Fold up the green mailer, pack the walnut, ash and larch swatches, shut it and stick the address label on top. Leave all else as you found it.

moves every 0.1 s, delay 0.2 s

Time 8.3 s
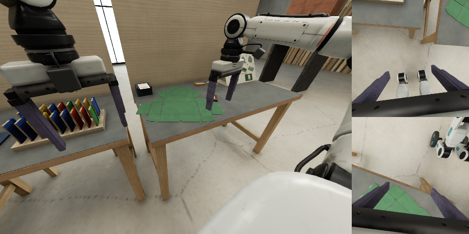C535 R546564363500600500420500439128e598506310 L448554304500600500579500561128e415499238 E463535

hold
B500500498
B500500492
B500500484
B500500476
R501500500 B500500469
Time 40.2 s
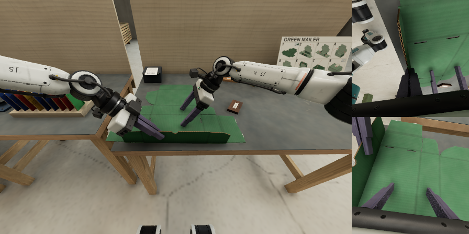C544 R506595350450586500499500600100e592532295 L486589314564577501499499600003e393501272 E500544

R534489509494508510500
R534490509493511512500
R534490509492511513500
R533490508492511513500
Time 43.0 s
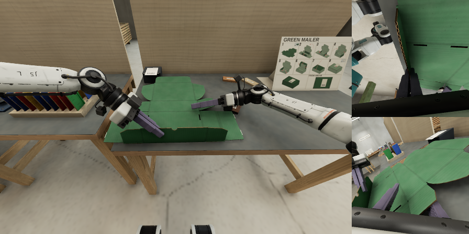C544 R521593364409538518537552576062e609555283 L486590317566573484497524597003e392516280 E500544

R502491491512489494491 L501505504484502502500
R502496489512488494500 L502504503489502502500
R500501488512488494490 L502503501
R499503488512488495490 L502502499505501502500
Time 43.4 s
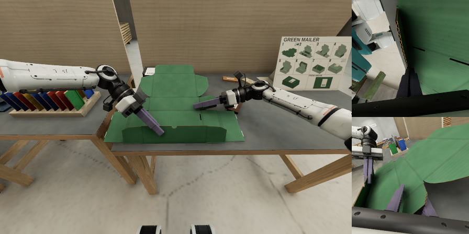C544 R522590362410542512529538588036e609552284 L486591319566566464499549587003e399522287 E500544

R497505487513488495490 L502500497514500502500
R496509486513487495490e498498502 L502500496519500502500e485481484
R496512485512486495490 L502500496520500502500e485480482
R495514487512487496500 L501500497520500502500e486482482
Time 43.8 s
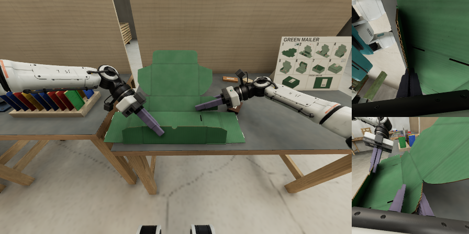C544 R523590358411546507518519597028e609551284 L486590318566569470499540592003e394518283 E500544

R495515487512487497500 L501501497520500502500
R495513493508490498481 L502501498519499502500
R495512499 L502502499517499502500e490494487
R497508503 L502502499512500501500
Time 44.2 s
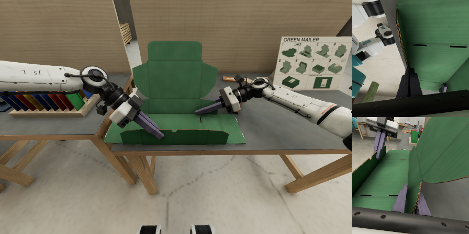C544 R523595355413549501502501600010e607553285 L486589315565575490499514599003e388512275 E500544

R497504501501500499500
R498502501
L501502503501501501500
hold
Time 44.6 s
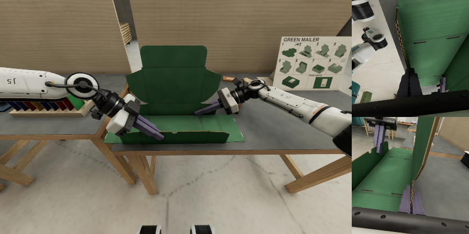C544 R522597355413549499499500600002e605554286 L486589314565576501498501600002e385512272 E500544

hold
L502502502501501501540
L502502502501501501540
L502502502501501501540
L502502502501501501540
L501502501501501501540
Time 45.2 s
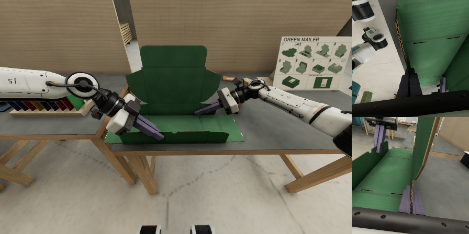C544 R522597356413549499499500600002e605554286 L486589314565576500498501600002e385512272 E500544

L500500500501500501520
hold
hold
L499500500500501500520
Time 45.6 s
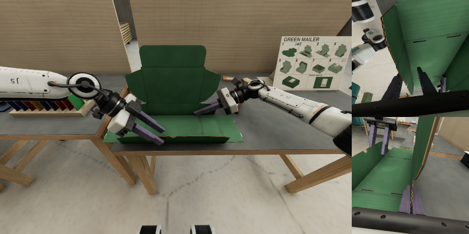C544 R521597355413549499499501600002e605554286 L486590314564577501498500600043e386512272 E500544

L488489497500501498500
L473474492500500494500
L464469482500500492500
L463475471500500493500e461527448
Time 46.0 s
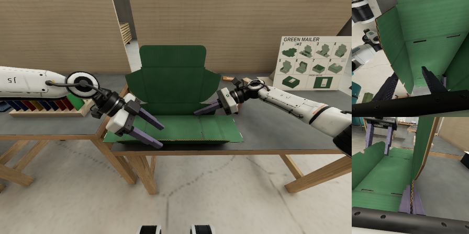C544 R521597355413549499499501600002e605554286 L483586313566575501499500600070e380514266 E500544

L466484462500500493500
L468494457499500493500
L468507464499501493500
L466519477500501493500
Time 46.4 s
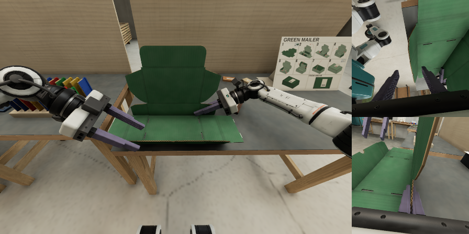C544 R521597355413549499499500600002e605554286 L468577300574567502498499600070e365528241 E500544

L472529490499501493500
L483534499499501493500
L493526513499500495500
L498512526
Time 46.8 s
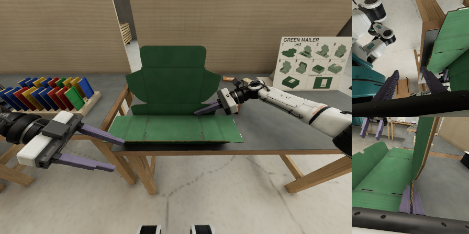C544 R521597355413549499499500600002e605554286 L455586292581558501499500600070e362539227 E500544

L501504534500500499500
L502502535e506493534
L508501533500500499500e508495533
L516500530500500498488e510493533
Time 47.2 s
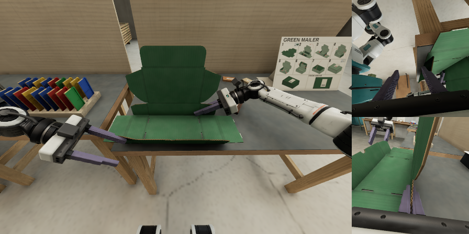C544 R521597356413549499500500600002e605554286 L454591303584555501499500600070e364535240 E500544

L524500524500499498500
L530500516500499497460
L533501510500499496460
R500502499 L534502507500500497461
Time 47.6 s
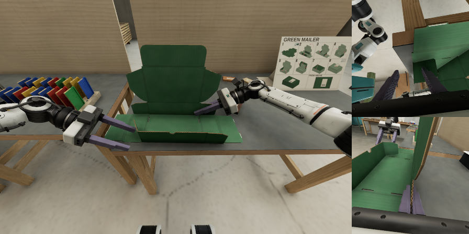C544 R521597356413549500500500600002e605554286 L462591314585552501499500600057e369532254 E500544

L533501502501500498500
L531501497501499497500
L524501496
L514501498
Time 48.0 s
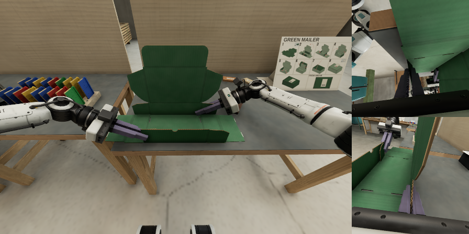C544 R524597357413549500500499600003e605554286 L475591315587549500500501600008e372533260 E500544

L509501499502500499497
L507500501502500499521
hold
hold
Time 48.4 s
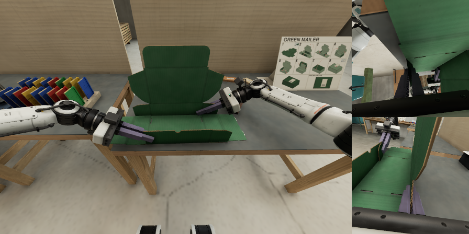C544 R524597357413550499499499600003e605554286 L478592314588547502497501600008e372534260 E500544

hold
hold
L499500499500501500500
hold
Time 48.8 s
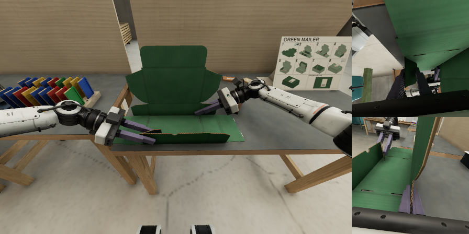C544 R522597355413550499499500600002e605554286 L480592315588547502498500600030e372534262 E500544

L497489500
L495474500e497487493
L493465499
L492464499500500500470
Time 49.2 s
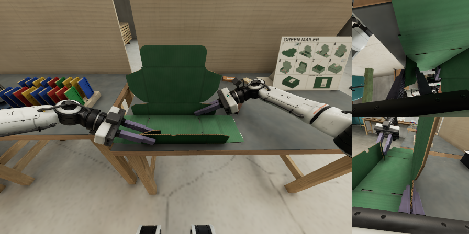C544 R522597355413549499499500600002e605554286 L479588314588547501499500600030e372531260 E500544

L482475510500499500500
L470490525500497500500
L461500535499494501500
L460503536499490503500
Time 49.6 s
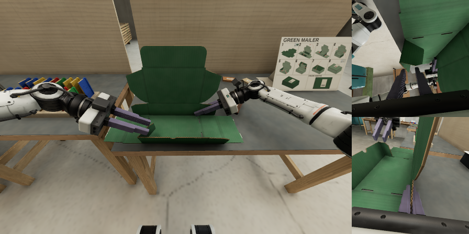C544 R521597356413550499499500600002e605554286 L473576317588547502497500600030e370529256 E500544

L460502536500487504500e498495494
L460502536500486503500
L464505539499486503500
L470509543499487504500
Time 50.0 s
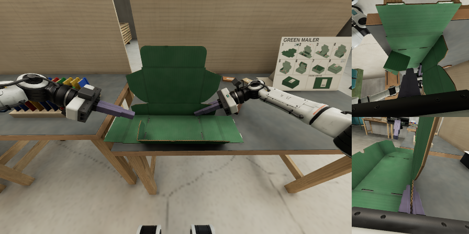C544 R521597356413550499499500600002e605554286 L455577333585551515482500598000e369528254 E500544

L480513547499487504500
L488518548500488503500
L497521548500491502500
L505523546e525506536
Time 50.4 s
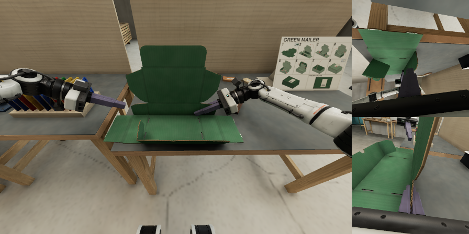C544 R521597355413550499499500600002e605554286 L443581351578555530463501593000e373529261 E500544

L522521532
L539518512
L532511493501501500500
L509504479501502499500
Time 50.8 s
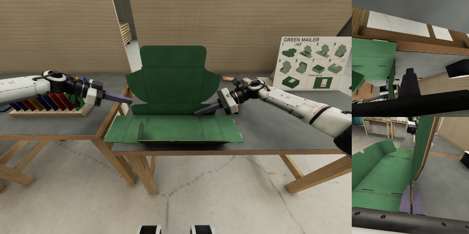C544 R521597355413550499499500600002e605554286 L449590367576556534459501591000e382532274 E500544

L494501471501504498500
L496500468501506497500
L503501468501507497500
L509501470501508497500
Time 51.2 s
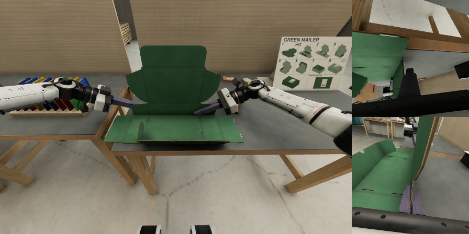C544 R521597355413550499499500600002e605554286 L453592358578554532463500593000e377533268 E500544

L515500474501509496500e497503496
L522500478501509496500
L527500484501509496500
L530500491500509495500
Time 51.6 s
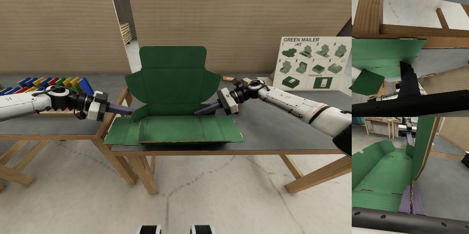C544 R521597355413550498498500600002e605554286 L457592346584549523473500596000e374535265 E500544

L531500499500510495500
L531501506500510495500
L527501514500510495500
L523500521501510495500
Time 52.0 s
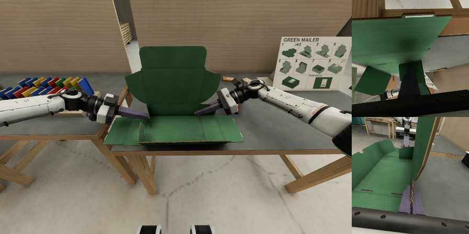C544 R521597355413549498498500600002e605554286 L470592344590543512487500599000e381539273 E500544

L515500518501507497500
L506500509
L500500504
hold
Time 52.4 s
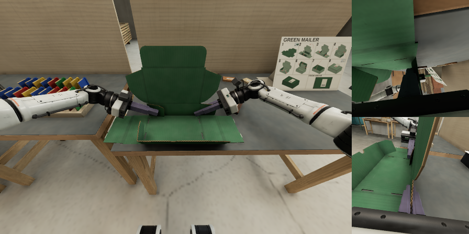C544 R521597355413550499499501600002e605554286 L478592350593538500500500600000e391543283 E500544

hold
hold
hold
L500486491e491488494
L498471481500499500540e479479484
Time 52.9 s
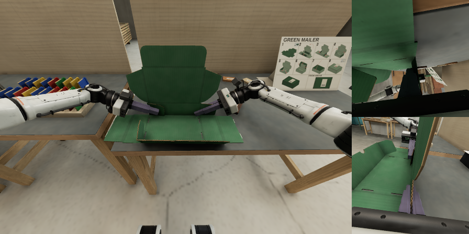C544 R522597356413550499500501600002e605554286 L478592351593538501499500600000e391543283 E500544

L490463476500496500540e471477473
L480467475500493500540e466480463
L470479473500492499540
L463493470499492500540
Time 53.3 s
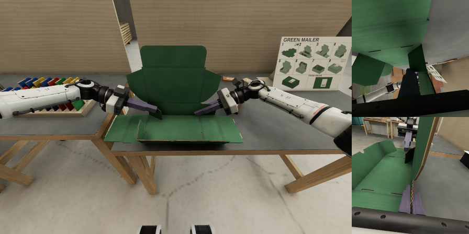C544 R522597355413550499499501600002e605554286 L475579343592538505495500600000e379534272 E500544

L459501470499492500540
L459505470500492500540
L458506471500492500531
L458507471500492500500
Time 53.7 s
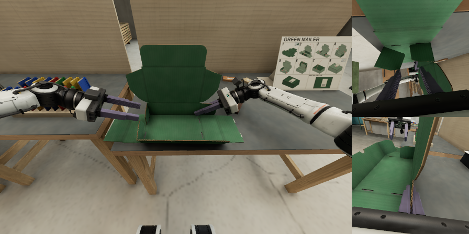C544 R522597355413550499499500600002e605554286 L459576330591538517481500598079e366535248 E500544

L458509473499492500500
L459513476499492500500
R500501500500499503500 L460522483500492500500
R501500500500499507500 L463530491500492500500
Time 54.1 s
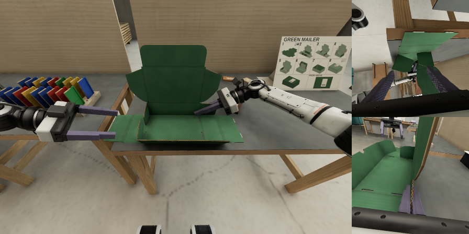C544 R522597355413549499499500600002e605554286 L441579318588538530468500595100e362539224 E500544

R501500500500500509500 L476536497499495500500
R501501500501500510500 L491536500499497500500
R501503500 L509523501
L521508501
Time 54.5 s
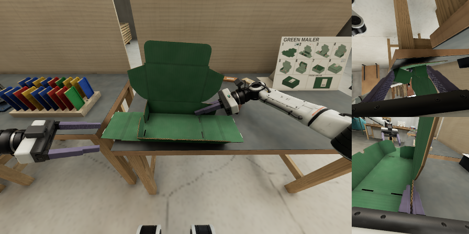C544 R522595356409542499499500600002e605557285 L428593314585537538459500591100e362541219 E500544

R500506500500500504500 L527502501500500501500
R500507500500500503500 L528500500
R499508500500500499500 L529498496499502503500
R499508500500500496500 L528495492498504506500
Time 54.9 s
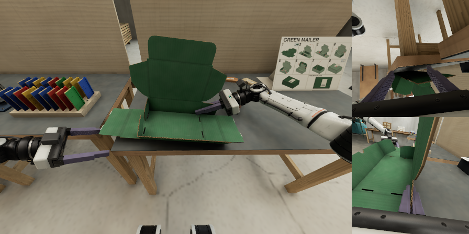C544 R522595356408540499499500600002e605557285 L437597314584538539458500591100e362540223 E500544

R499507500500500494500 L522489493497506510500
R499506500500500494500 L514484497495507513500
R499503500500500496500 L510483499495506515500
L510484499496506516500
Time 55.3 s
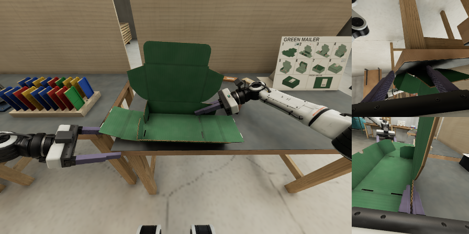C544 R522596355412548499499500600002e605554286 L447593311582548532464499593100e362539225 E500544

L512485500497505517500e504488525
L514487500499503517500e504485526
L517490500502500516500e505483524
L518494500505498516500
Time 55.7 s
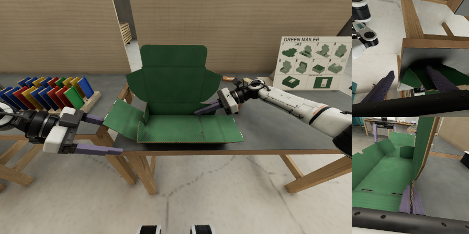C544 R522597355413549499499501600002e605554286 L452587311569568523472497596100e363536235 E500544

L518495502506496516500
L519496504507495516500
L520497507507495515500
L519497509507495513500
